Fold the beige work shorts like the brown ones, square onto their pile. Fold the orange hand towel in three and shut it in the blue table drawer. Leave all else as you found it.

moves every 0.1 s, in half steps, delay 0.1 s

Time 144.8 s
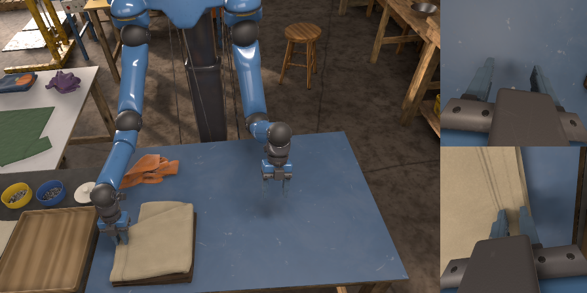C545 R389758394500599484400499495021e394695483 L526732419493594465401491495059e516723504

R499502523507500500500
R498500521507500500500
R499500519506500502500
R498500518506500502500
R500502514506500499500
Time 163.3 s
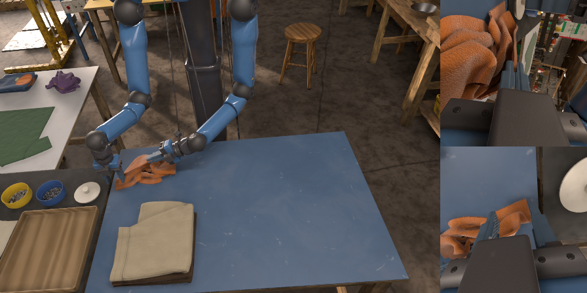C545 R369753460500600500400500494050e392707536 L400747484406534496466407511003e505711547

L509476501485506494500
L508476503485506494500
L508478503485506494500
L509478504486506495500
L509476504486506495500
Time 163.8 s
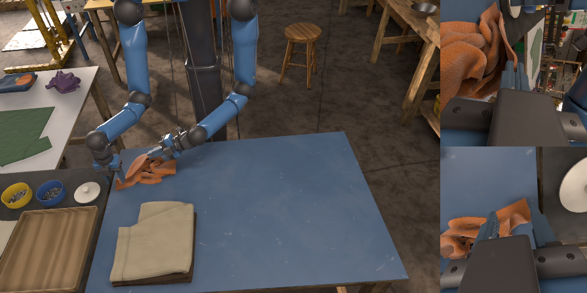C545 R369753460500600500400500494050e392707536 L402741485408538496462411526003e507711550

L508476503485506494500
L508478503485506494500
L508480503486506495500
L504486501
hold
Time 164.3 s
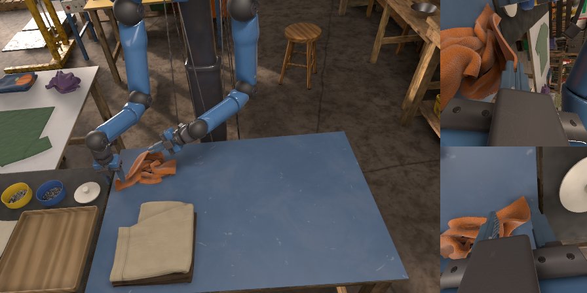C545 R369753460500600500400500494050e392707536 L404736486409542496460417538003e508711551

L500498500498500499500
hold
hold
L503486502488502499500
L509470501478502497500
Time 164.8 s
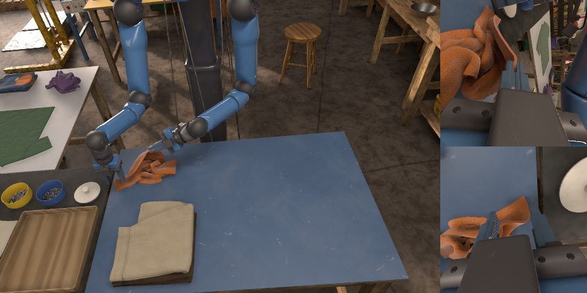C545 R369753460500600500400500494050e392707536 L404735486409542495460418541003e508711551

L513464499476502496500
L511464498475504498500
L509466497473504496500
L511466495473502496500
L512464496475502498500
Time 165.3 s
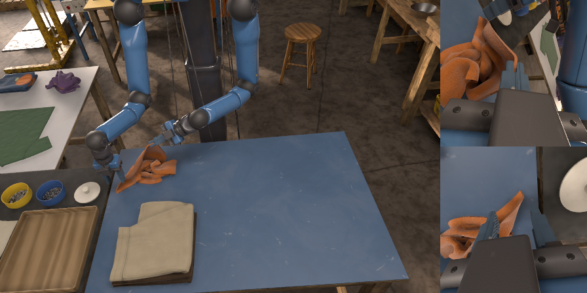C545 R369753460500600500400500494050e392707536 L407726485411543488459430558003e510711554

L512464496475504498500
L512464493475504495500
L512464493476502496500
L512464496478500497500
L513464495481500496500
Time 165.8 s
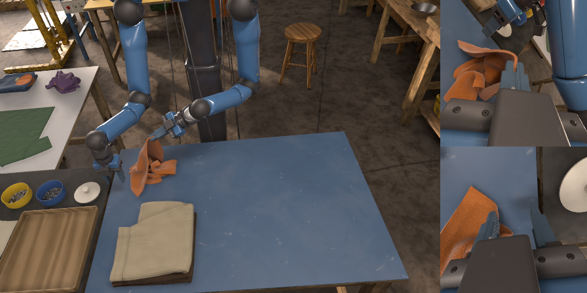C545 R369753460500600500400500494050e392707536 L411716484412542480458448575003e512710556

L512464493481500496500
L511462491481500496500
L511462491482500495500
L512464489483498496500
L513464487482498498500
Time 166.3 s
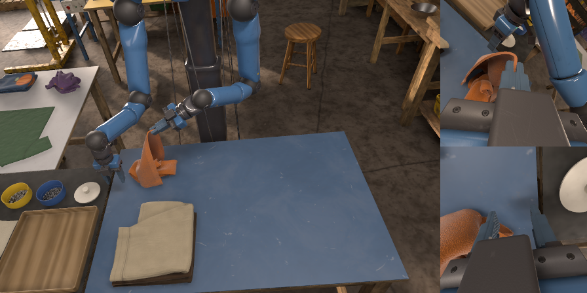C545 R369753460500600500400500494050e392707536 L414706482413542473457463582003e512710556

L513464487481500496500
L513462487482500495500
L513462487482498495500
L515464486481498496500
L514462483482500498500
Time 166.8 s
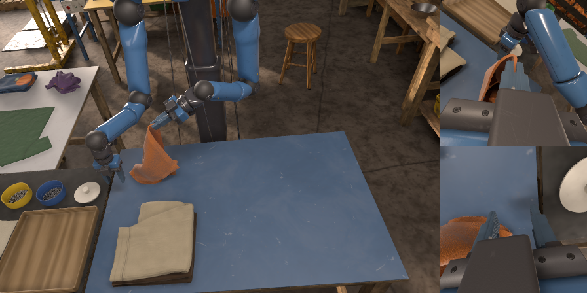C545 R369753460500600500400500494050e392707536 L418695478415539464454481587003e510711555

L514462483482500498500
L514462483482498495500
L515462481482498495500
L514464483482498498500
L507478490
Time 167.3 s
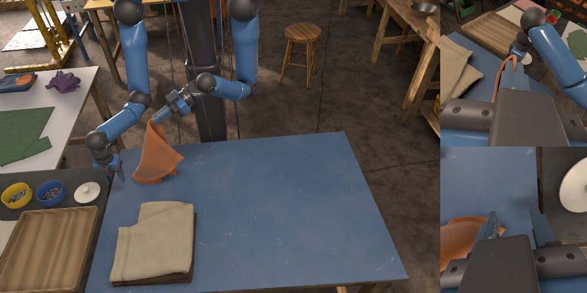C545 R369753460500600500400500494050e392707536 L422686473417536458453495588003e508711552

L502492497496500499500
hold
hold
hold
hold
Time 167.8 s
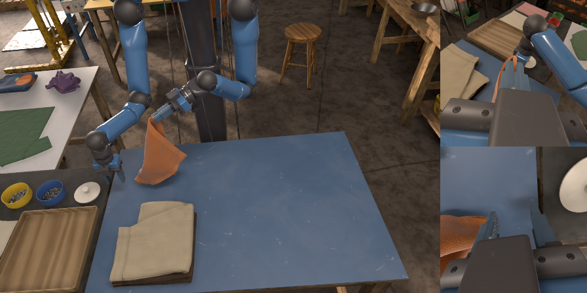C545 R369753460500600500400500494050e392707536 L423683472417534456453500588003e508711551

hold
hold
hold
hold
hold
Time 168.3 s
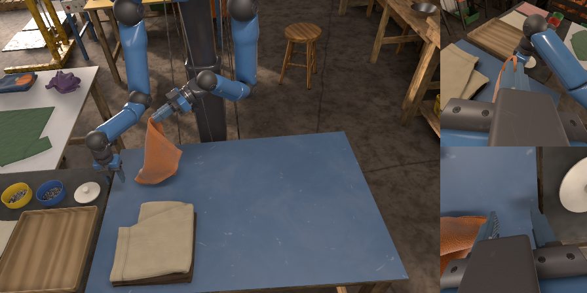C545 R369753460500600500400500494050e392707536 L423683472417534456453500588003e508711551

hold
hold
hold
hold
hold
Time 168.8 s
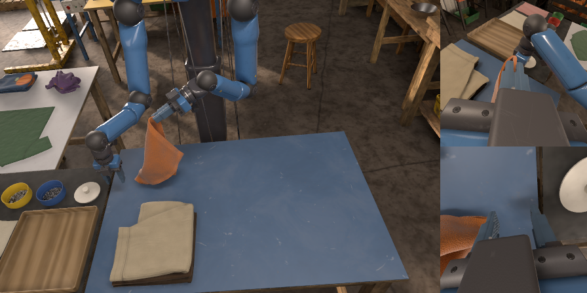C545 R369753460500600500400500494050e392707536 L423683472417534456453500588003e508711551

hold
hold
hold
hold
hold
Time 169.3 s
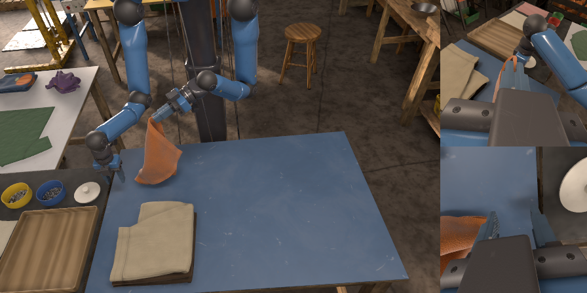C545 R369753460500600500400500494050e392707536 L423683472417534456453500588003e508711551

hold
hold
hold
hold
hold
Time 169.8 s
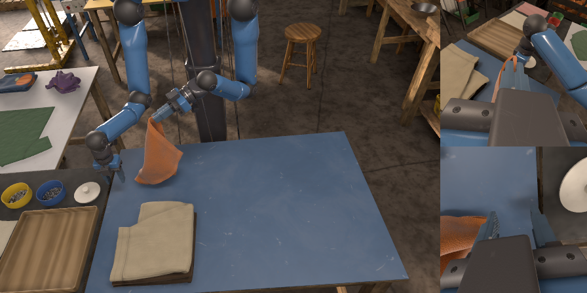C545 R369753460500600500400500494050e392707536 L423683472417534456453500588003e508711551

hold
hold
B500503501
B500511504
L502500501500500500500 B499523508
B498534511
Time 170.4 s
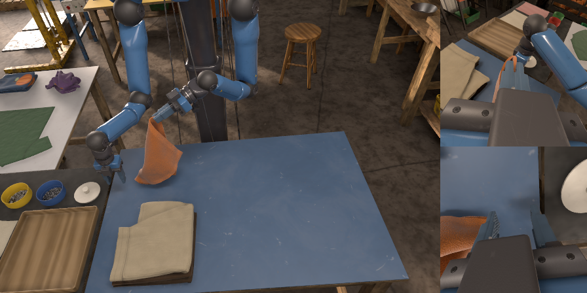C545 R372753460501600500400501494050e397707535 L425683472418535455452500588003e513711551

B498543514
B498549517
B498553519
B497554519
B497554518
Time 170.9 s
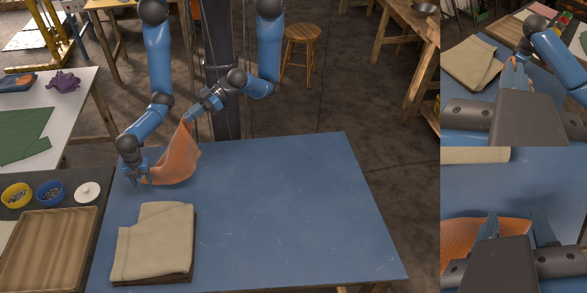C545 R406753454500600500401500487050e427707530 L459683469420534451447500585003e541711555

B498551517
B498545516
B498538514
B499529511
B500519506
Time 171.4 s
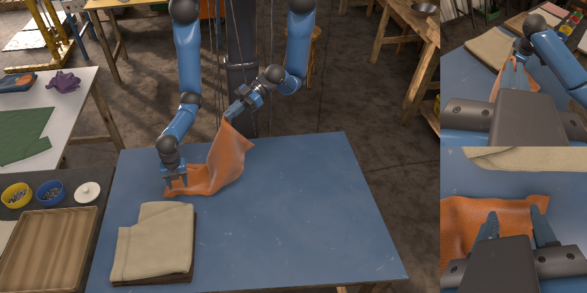C545 R437753451500600500402500482050e450707529 L489683469423534446443500582003e563711558

L491500499 B500507503
hold
hold
hold
hold
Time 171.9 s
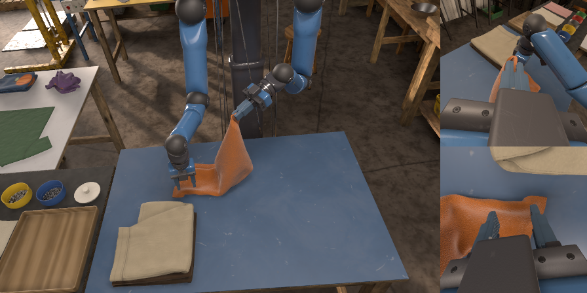C545 R443753450500600500402500481050e455707528 L494683469424534445442500581003e567711559

hold
hold
hold
hold
hold
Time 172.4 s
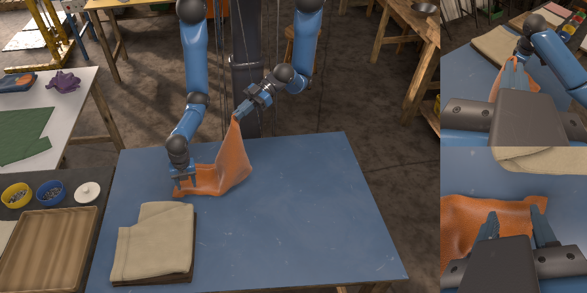C545 R443753450500600500402500481050e455707528 L495683469424534445442500581003e568711559

hold
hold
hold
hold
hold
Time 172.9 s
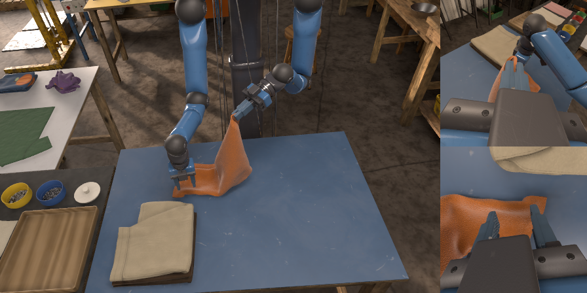C545 R443753450500600500402500481050e455707528 L494683469424534445442500581003e568711559

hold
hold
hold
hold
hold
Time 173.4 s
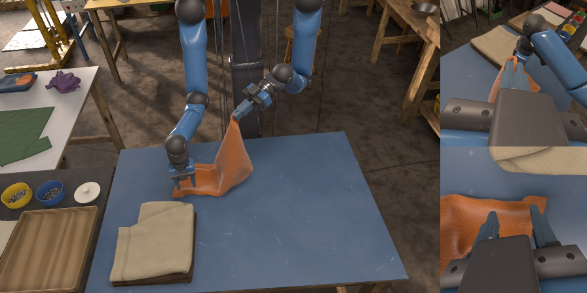C545 R443753450500600500402500481050e455707528 L494683469424534445442500581003e568711559

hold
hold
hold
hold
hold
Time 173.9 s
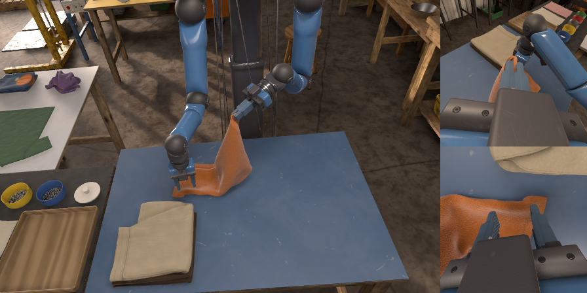C545 R443753450500600500402500481050e455707528 L494683469424534445442500581003e568711559

L522500500500498500500
L543500498500496500500
L550498498500496500500
L552498499500496500500
L550502498500496500500
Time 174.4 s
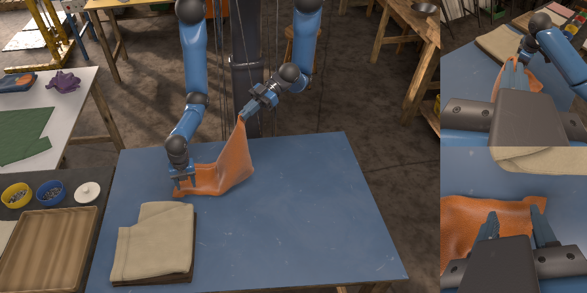C545 R443753450500600500402500481050e455707528 L502683469425534444440500580003e568711562

L548502497498496499500
L547500498498496499500
L549500499500496500500
L550502498500494500500
L548502497
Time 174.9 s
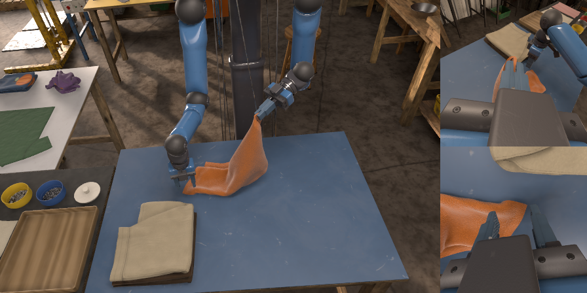C545 R443753450500600500402500481050e455707528 L515684468427534441438500578003e568710567

L547502498500496500500
L548504501500496500500
L548504501500496500500
L547502498500494500500
L546502500
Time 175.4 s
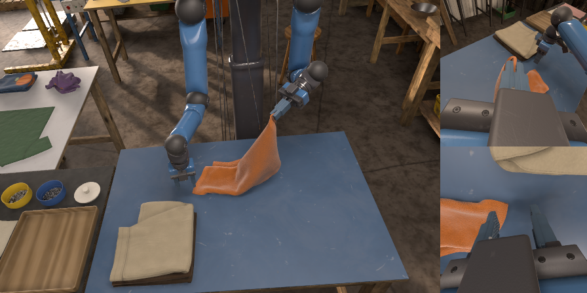C545 R443753450500600500402500481050e455707528 L530685468429534438435500576003e566710570

L548504501500496500500
L548504501500496500500
L545504502501496498500
L545506502506494502500
L547510503510494507500
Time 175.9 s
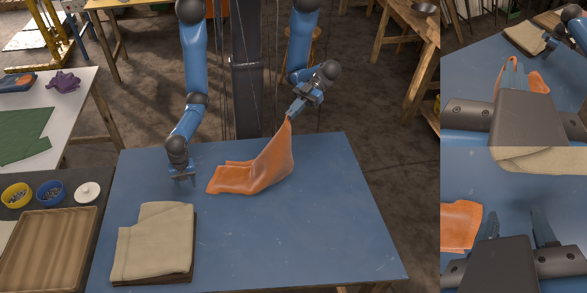C545 R443753450500600500402500481050e455707528 L542686468431534436432500574003e564710569

L548516501512494508500
L548522501514494507500
L547528503514494507500
L547532503514494507500
L547534503514494507500
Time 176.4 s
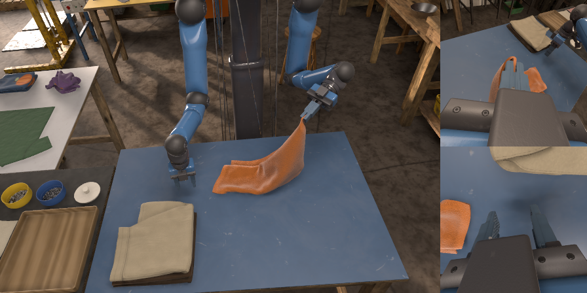C545 R443753450500600500402500481050e455707528 L555691469432537437429487569003e562710566

L547536503514494507500
L547540503514496507500
L545540502513496509500
L542540502513494509500
L542540502514494507500
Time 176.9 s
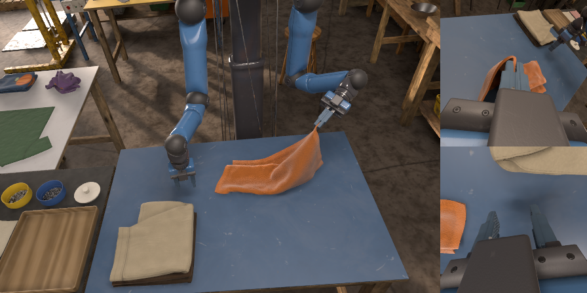C545 R443753450500600500402500481050e455707528 L568701469431539439428473563003e563711563

L541540504514494507500
L539538503514494507500
L538536501515494506500
L538536501518496505500
L538536504520496506500
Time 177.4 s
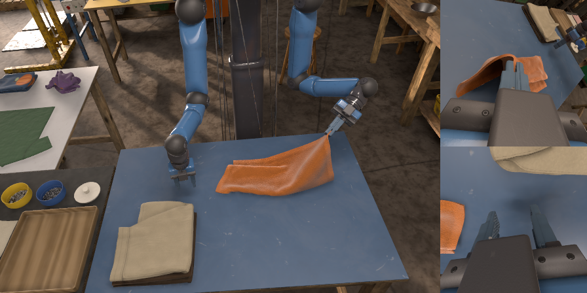C545 R443753450500600500402500481050e455707528 L579712470432543441427460555003e566711559

L537536503519496508500
L537538503517496507500
L535538505518496505500
L535538505518494505500
L534538504518494505500
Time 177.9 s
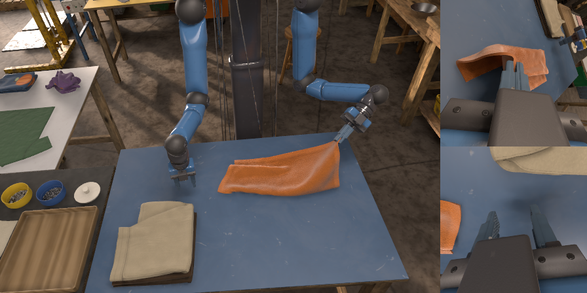C545 R443753450500600500402500481050e455707528 L589722471431548446428446544003e571711554

L533538505520496506500
L533538505520496506500
L531540504518494505500
L531540504517494507500
L530542506517496507500
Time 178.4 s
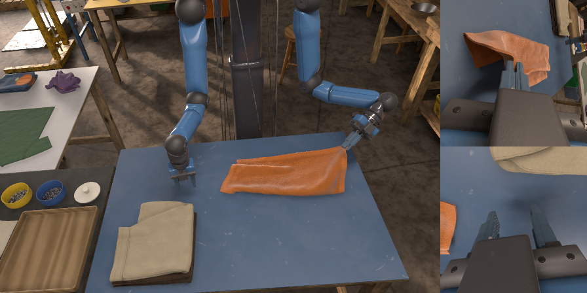C545 R443753450500600500402500481050e455707528 L599735472430553452430434529003e578710549

L530542506518496505500
L530542506518496505500
L530542506518496505500
L527542506520496506500
L523540506518496505500
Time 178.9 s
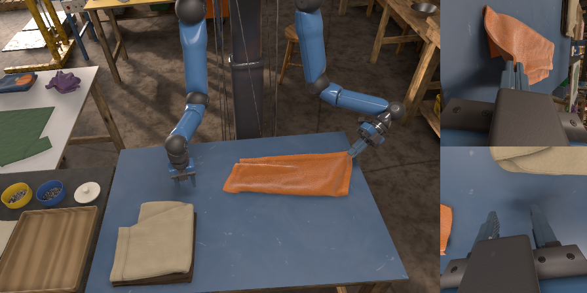C545 R443753450500600500402500481050e455707528 L607746474428556459434426515003e586708544

L515524503511496502500
hold
hold
hold
hold
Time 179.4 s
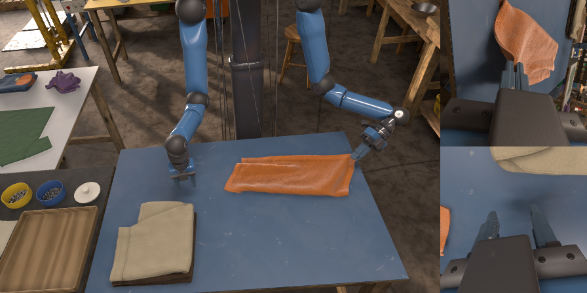C545 R443753450500600500402500481050e455707528 L610751474428557461435424509003e588707543

hold
L502504501
L503520499504498501500
L503536499507496500500
L503540499509494501500
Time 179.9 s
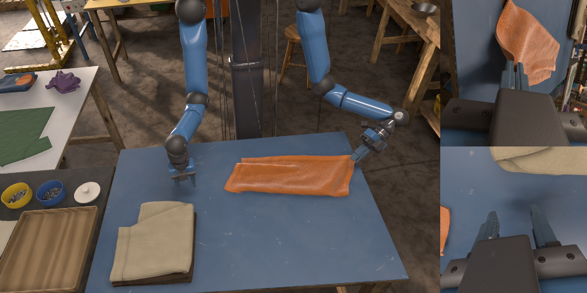C545 R443753450500600500402500481050e455707528 L610754474428558462435424507003e588707543

L502536501509494501500
L502530501510494500500
L502522501508494498500
L503514499507494500500
L502510501509494501532
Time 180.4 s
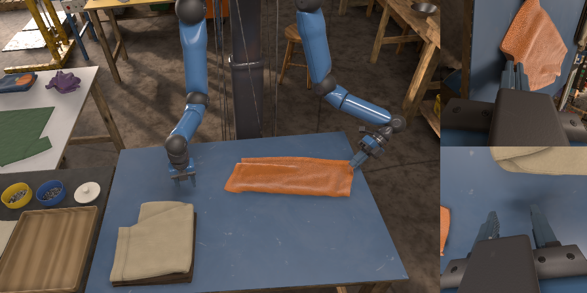C545 R443753450500600500402500481050e455707528 L611762474430561463435424498003e589706542

hold
hold
hold
hold
hold
